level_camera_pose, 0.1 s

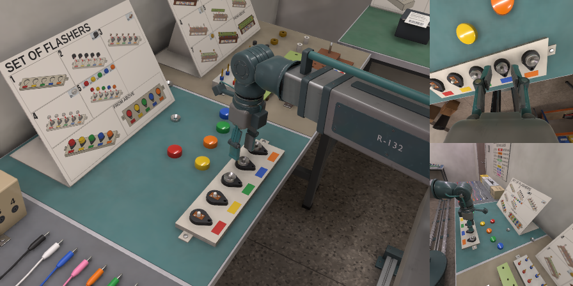R 111 713 855, 0 100 0, 71 0 70, 40. Camera 771, 4 63 77, 100 -6 0
R528678464500600500571500570040

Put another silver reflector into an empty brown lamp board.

R531678485501600500571500570040
